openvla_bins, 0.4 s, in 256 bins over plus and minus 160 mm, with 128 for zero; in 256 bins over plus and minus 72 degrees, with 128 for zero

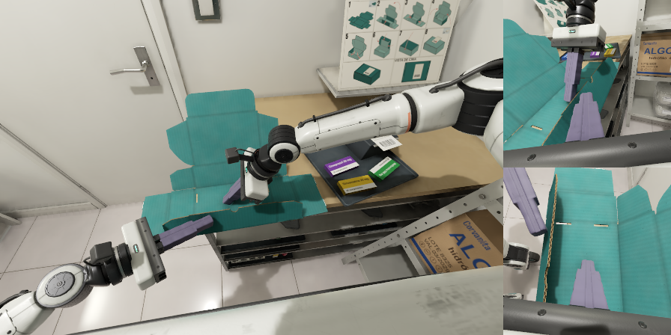R -68 93 553, -51 54 67, -5 -80 60, 0. L -109 135 468, 79 -26 55, 57 65 -51, 0. Base. Head -8 52. Camera 1353, 0 -62 -79

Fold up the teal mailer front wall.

128 128 128 128 128 128 0 126 123 136 125 124 132 1 128 128 128 128 128
